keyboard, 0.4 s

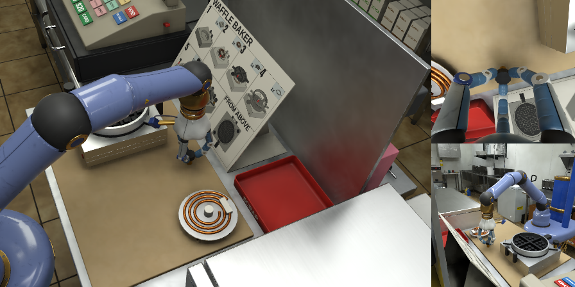R 8 886 754, 0 100 -1, 40 1 92, 23, tips 0 -20 146, 17 9 146, -17 10 146. Base. Camera 938, 6 74 67, 100 -8 0

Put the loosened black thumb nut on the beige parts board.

> f3 x15 thumb 0 -2 1 index 3 2 2 middle -3 1 2
